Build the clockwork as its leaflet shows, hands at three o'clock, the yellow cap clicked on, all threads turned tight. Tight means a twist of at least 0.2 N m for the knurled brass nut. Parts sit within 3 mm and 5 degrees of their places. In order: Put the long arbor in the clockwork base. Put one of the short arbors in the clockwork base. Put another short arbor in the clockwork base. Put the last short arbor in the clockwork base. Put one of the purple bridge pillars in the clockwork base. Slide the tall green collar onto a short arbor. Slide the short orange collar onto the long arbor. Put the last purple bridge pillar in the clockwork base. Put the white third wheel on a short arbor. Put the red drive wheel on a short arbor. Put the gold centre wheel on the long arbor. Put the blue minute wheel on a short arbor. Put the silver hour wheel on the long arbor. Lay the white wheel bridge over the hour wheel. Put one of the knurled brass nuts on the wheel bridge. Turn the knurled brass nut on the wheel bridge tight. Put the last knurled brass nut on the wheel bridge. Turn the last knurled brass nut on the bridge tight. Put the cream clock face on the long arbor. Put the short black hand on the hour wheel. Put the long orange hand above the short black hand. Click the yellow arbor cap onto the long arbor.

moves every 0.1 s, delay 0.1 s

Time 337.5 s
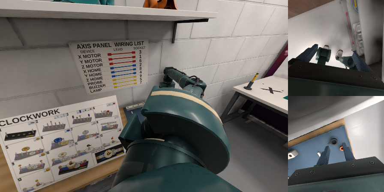C534 R549621422499600501597501523040e560559347 L433666222492599509517493598110e465615147 E428534

R496513500
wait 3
R500500500
hold
R499500500
hold
R499501500
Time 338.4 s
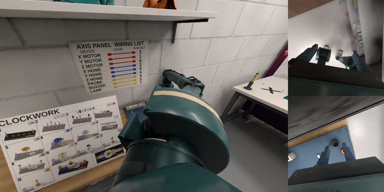C534 R548625422499600501597501524040e559560348 L433666222492599509517493598110e465615147 E428534

hold
hold
hold
R500507500
R500514500
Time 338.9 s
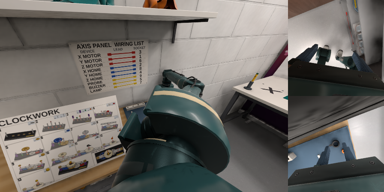C534 R547626422499600501597501524040e559560348 L433666222492599509517493598110e465615147 E428534

R500516500
R500513500
hold
R500502500
hold
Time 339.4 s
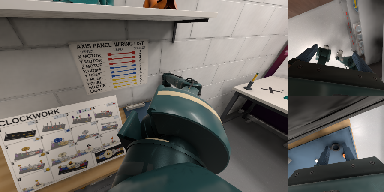C534 R547632422499600501597501524040e558562348 L433666222492599509517493598110e465615147 E428534

R500500500500499500460
hold
R500500500500500500500
hold
hold
hold
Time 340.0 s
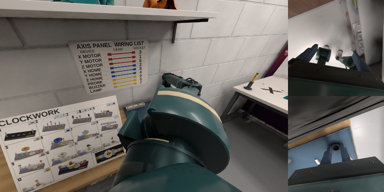C534 R547632422499600501597501524025e558562348 L433666222492599509517493598110e465615147 E428534

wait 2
R500489500
R498478499
R488473493500504500500
R477475485499508500500
R466479478499510500500
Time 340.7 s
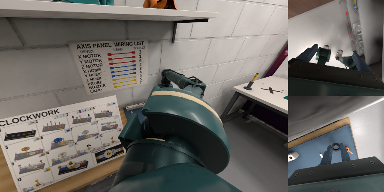C534 R544623420499600501598501521025e560560347 L433666222492599509517493598110e465615147 E428534

R459483474500511500500
R455487472500511500500e506505494
R453489471499512501500
R453490472499512501500
R453490471499511501500
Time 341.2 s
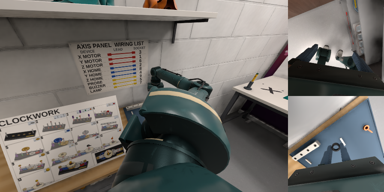C534 R523616406499600501600501501025e565561343 L433666222492599509517493598110e465615147 E428534

R454490471499511500500
R454490471499511500500e490498508
R454490472500512500500e487498510
R454490472500512501500e484495512
R454490472499512501500e482492513
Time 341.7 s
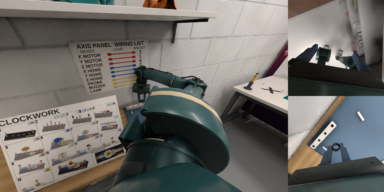C534 R499610392500600501598500480025e561559347 L433666222492599509517493598110e465615147 E428534

R455490472499511501500
R460491475500510500500
R465493478500509500500
R473494483500507500500
R482496489499504501500
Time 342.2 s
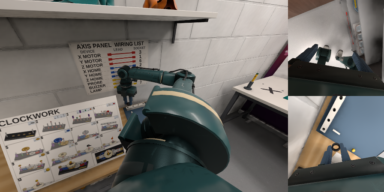C534 R478605379500600500593500463025e550553354 L433666222492599509517493598110e465615147 E428534

R491498494499502501500
hold
hold
hold
B503502500
B510509500
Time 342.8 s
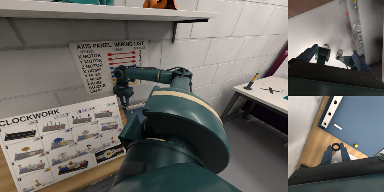C534 R474605376499600499592501461025e547551356 L433666222492599509517493598110e465615147 E428534

B520517501
B529525501
B535529501
B536531501
B534528501
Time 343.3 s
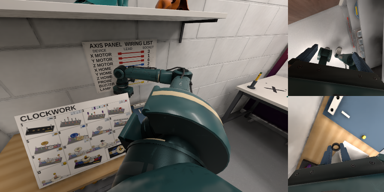C534 R474605377499600499592501461025e547551356 L433666222492599509517493598110e465615147 E428534

B527523501
B517515501
hold
hold
hold
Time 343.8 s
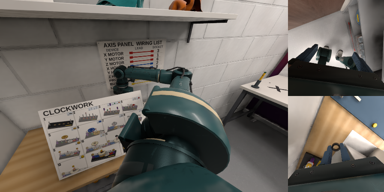C534 R474605377499600500592501461025e547551356 L433666222492599509517493598110e465615147 E428534

hold
hold
hold
R499499500
R493491498500502500500
R485482496500505500500
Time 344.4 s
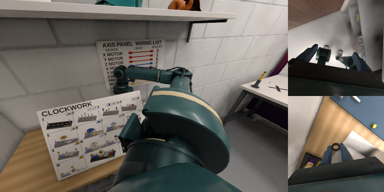C534 R474605377499600499592501461025e547551356 L433666222492599509517493598110e465615147 E428534

R473479493500508500500
R462483491500510500500
R454491488500511500500
R451498487500511500500
R450502487500511500500
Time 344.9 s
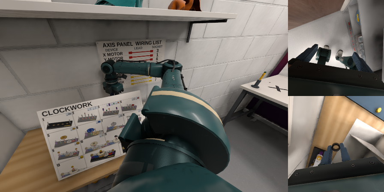C534 R459597373499600499585500448025e533543360 L433666222492599509517493598110e465615147 E428534

R449502487500512500500e450478501
R448502487500512501500e449480497
R449501488501511501500
R449502487500511501500
R449502487500511500500
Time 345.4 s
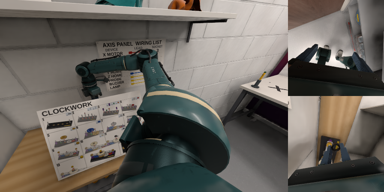C534 R432597366499600499573500431025e507532360 L433666222492599509517493598110e465615147 E428534

R449502487500511500500
R450502487501511501500
R450504488501511501500
R452507488501511501500e450506473
R458512490500510500500
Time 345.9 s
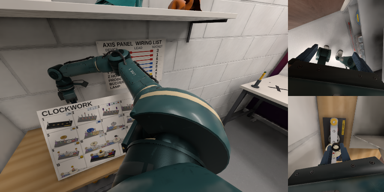C534 R406598359499600499557500418025e480532351 L433666222492599509517493598110e464615147 E428534

R469516493500508501500
R484517497500505501500
R495515500
R500508501501500500500
hold
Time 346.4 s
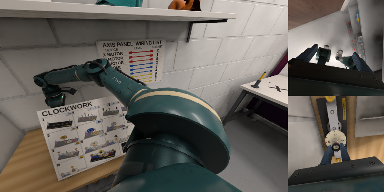C534 R392606355499600499547500412025e466538341 L433666222492599509517493598110e465615147 E428534

R500500500
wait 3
R501500500
R501500501
R501500501
hold
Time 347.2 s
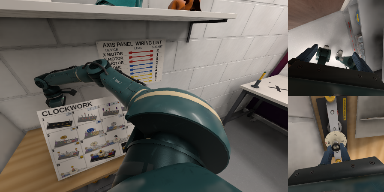C534 R393607355499600500547500412025e466538342 L433666222492599509517493598110e465615147 E428534

hold
hold
R499510500500501500500
R499519500500502500500
R500519499
R500512499
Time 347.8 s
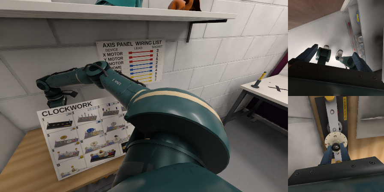C534 R392611356499600500546500411025e465540341 L433666222492599509517493598110e465615147 E428534

R500506499
R500506500
hold
hold
R500501500
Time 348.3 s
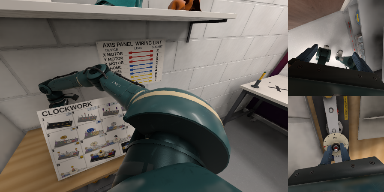C534 R392614355499600500546500411025e465543341 L433666222492599509517493598110e464615147 E428534

R500500500500500500511
hold
hold
hold
R500500500500497500500
R500500500499478500500
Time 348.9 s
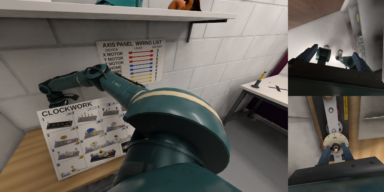C534 R392614355499600500546500411036e465542341 L433666222492599509517493598110e465615147 E428534

R500500500499457500500e499500499
R500500500500446500500
R500499499500444500500
R501500499499443499500
R500500501499443499500e498503497
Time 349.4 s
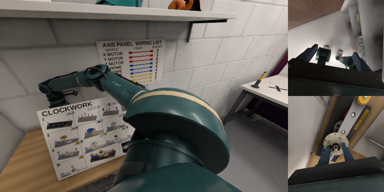C534 R392614355499600499592500462036e465543341 L433666222492599509517493598110e465615147 E428534

R500500500499444500500
R500500500499443500500
R501500500500443500500e499501499 Le500501500
R500500500500447500500
R500500500500466500500
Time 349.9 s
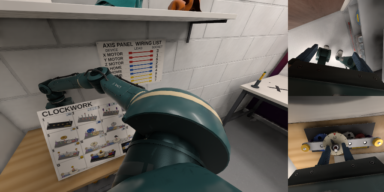C534 R393615355501600499581500558036e464545341 L433666222492599509517493598110e465615147 E428534

R500500500500487499500
hold
R500500500500500500500
hold
hold
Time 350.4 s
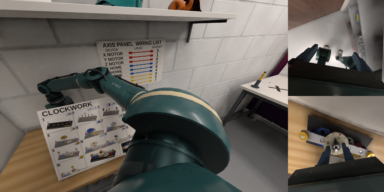C534 R393614355502600500560499580036e464545341 L433666222492599509517493598110e465615147 E428534

hold
R501500501500500500464
hold
hold
hold
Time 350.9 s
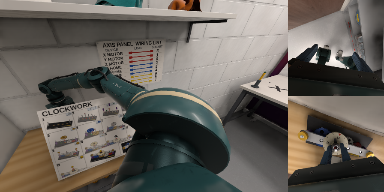C534 R393615356501600499560500580026e465545341 L433666222492599509517493598110e465615147 E428534

hold
hold
R500500501500504500500
R500500501501522500500
R500500501502542500500
R500500501502554500500e499496500
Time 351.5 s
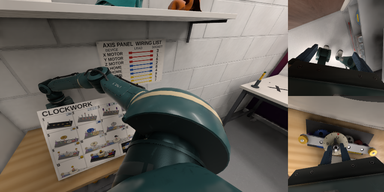C534 R393614356501600500575499566025e464545341 L433666222492599509517493598110e465615147 E428534

R500500501502556501500
R500500501502556501500
R501500501502556500500e499496499 Le500501500
R501500501502556500500
R501500502502556500500
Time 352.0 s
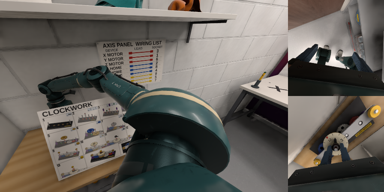C534 R393615355501600500596499473025e464544341 L433667222492599509517493598110e465615147 E428534

R501500502502556500500
R501501501502552500500e498496497
R502501501501534500500
hold
R502500501500502499500
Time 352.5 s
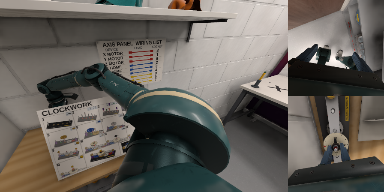C534 R393614356501600501548500412025e464542340 L433666222492599509517493598110e465615147 E428534

hold
hold
R502500501500500500511
hold
R501500501
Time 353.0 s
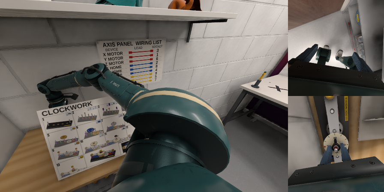C534 R393614356501600501547500412032e464542340 L433666222492599509517493598110e465615147 E428534

hold
R500498499
R500484500
R502469501
R514466505
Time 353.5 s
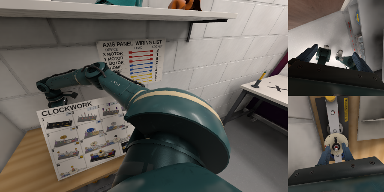C534 R393610356501600501547500412036e464540340 L433666222492599509517493598110e465615147 E428534

R528474511
R542483518500500499500
R549489520e547485527
R552494521
R552496521
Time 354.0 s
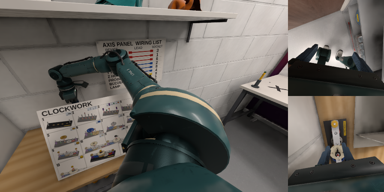C534 R411599363502600502548501412036e481531351 L433666222492599509517493598110e465615147 E428534

R553497521
R553496521
R552496521
R553496522
R553497522
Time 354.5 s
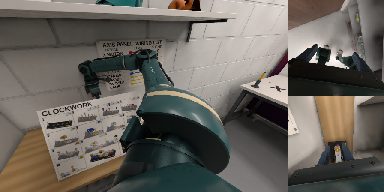C534 R439597374502600502548501412036e509533360 L433666222492599509517493598110e465615147 E428534

R553497521
R553498521
R552498521
R553500521
R554503519
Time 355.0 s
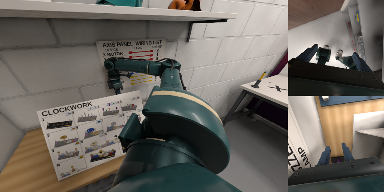C534 R466596386502600502548501412036e534543360 L433666222492599509517493598110e465615147 E428534

R553507517
R553510517500500500497
R554513516500501500500
R553514514500504500500
R553515513500509500500e527519480
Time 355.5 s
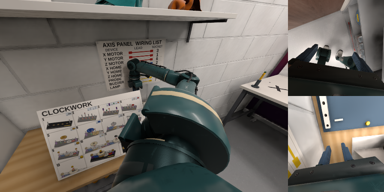C534 R494601394501600501547501412034e554555352 L433666222492599509517493598110e465615147 E428534

R553516512500514500500e524518480
R553516510500517500500e523516479
R554516509500518500500e522512479
R553516508500517500500e519511480
R554516508500517500500
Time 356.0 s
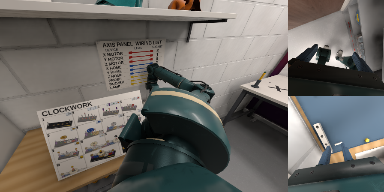C534 R519608399500600501525501403034e567563341 L433666222492599509517493598110e465615147 E428534

R554516507500517500500
R554516507501516500500
R554516507501516500500
R553515507500516501500e506508489
R549514506500515501500e503507494
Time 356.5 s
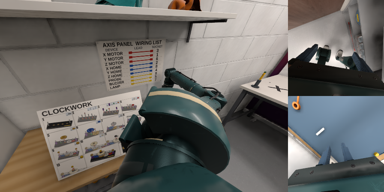C534 R550618404500600501492501400034e574566332 L433666222492599509517493598110e465615147 E428534

R543513505500514500500
R532510504500510500500
R521506503500507500500
R510503502
hold
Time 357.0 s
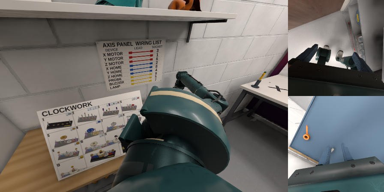C534 R568623406498600500473500404034e575568330 L433666222492599509517493598110e465615147 E428534

hold
R500500500
B499499500
B494495500
B484487500
B474478500
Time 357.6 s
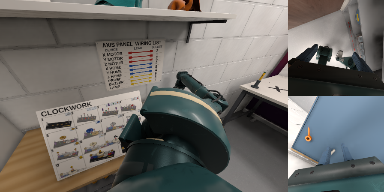C534 R568623406499600500473500404033e575568330 L433666222492599509517493598110e464615147 E428534

B468473499
B467472499
B472477500
B482485500
hold
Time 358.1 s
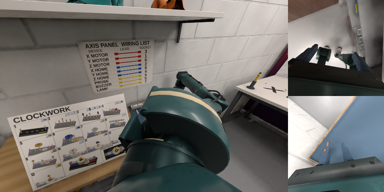C534 R568624406498600500473500404033e573568330 L433666222492599509517493598110e463615146 E428534

hold
hold
hold
hold
hold
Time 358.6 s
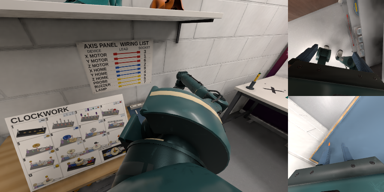C534 R568623406499600500473500404033e575568330 L433666222492599509517493598110e465615147 E428534

R496500509
R493500518
R489502524
R490504524
R492505520
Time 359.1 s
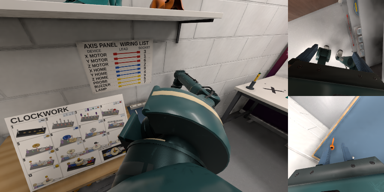C534 R565624413498600500473500404033e571567336 L433666222492599509517493598110e465615147 E428534

R495506513
R498504506
hold
R500500500
hold
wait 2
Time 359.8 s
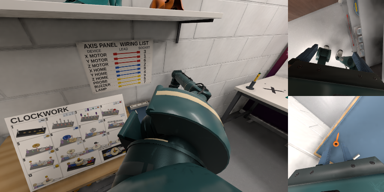C534 R563626418499600500473500404033e564565342 L433666222492599509517493598110e465615147 E428534

hold
R499500499
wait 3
R500507500
R500515500
R500517500
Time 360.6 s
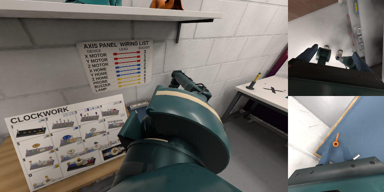C534 R563627417499600500473500404033e565566342 L433666222492599509517493598110e465615147 E428534

R500513500
R500507500
hold
hold
R500500500500501500467
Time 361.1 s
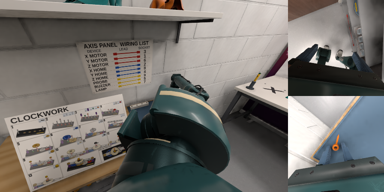C534 R563632417499600500473500404033e563568342 L433666222492599509517493598110e465615147 E428534

hold
hold
hold
hold
hold
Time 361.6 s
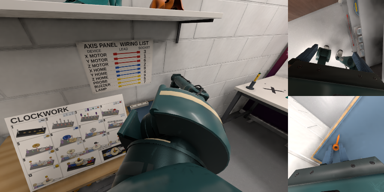C534 R563632417499600500472500404019e563568343 L433666222492599509517493598110e465615147 E428534

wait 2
R500492500
R498483499500499500500
R490478496500494500500
R480478493500488500500
R469481490500484500500
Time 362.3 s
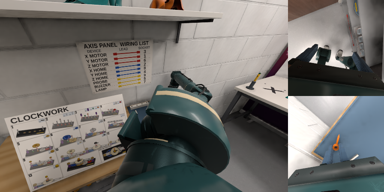C534 R560625416499600500477500403019e565566341 L433666222492599509517493598110e465615147 E428534

R462485487500482500500
R459488486499481500500
R457489485499481500500
R456490485499481500500
R456491485500482501500e496502503
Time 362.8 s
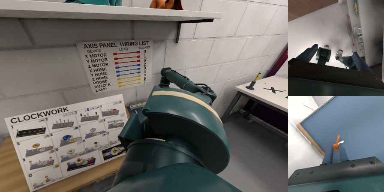C534 R540618410500600500510500400019e568565339 L433666222492599509517493598110e465615147 E428534

R457491486500482501500
R458491486499481501500
R457491486499481500500
R457491485500481500500
R457491485500482500500
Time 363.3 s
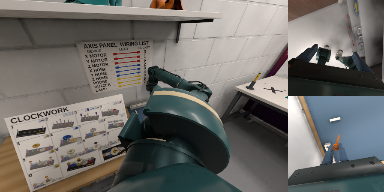C534 R518613402499600500542500409019e565564342 L433666222492599509517493598110e465615147 E428534

R458491486500482501500e485494513
R457491486499482501500e483492514
R457491486499481500500e482490514
R457491485500481500500
R458491486500482501500
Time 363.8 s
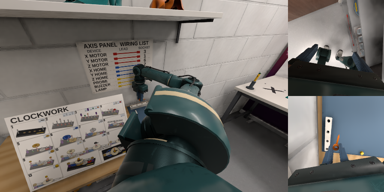C534 R498609395499600500567500426019e557559349 L433666222492599509517493598110e465615147 E428534

R462492487500484501500
R467493489500486500500
R475495491500489500500
R483496495500493500500
R492498497500496501500
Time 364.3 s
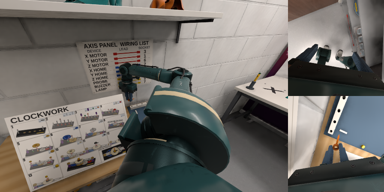C534 R479605389499600500585500448019e547552356 L433666222492599509517493598110e465615147 E428534

hold
hold
hold
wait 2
B502502500
B507509500
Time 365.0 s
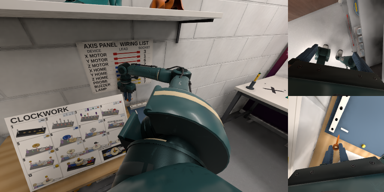C534 R477604388499600500587501450019e546551356 L433666222492599509517493598110e465615147 E428534

B514517500
B521525500
R499499499500500499500 B524529501
R499500500 B525530501
B522528500
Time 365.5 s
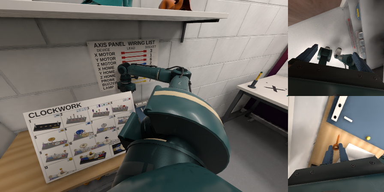C534 R477604388499600500587501450019e548551357 L433666222492599509517493598110e466615148 E428534

B518522500
B511513500
hold
hold
hold
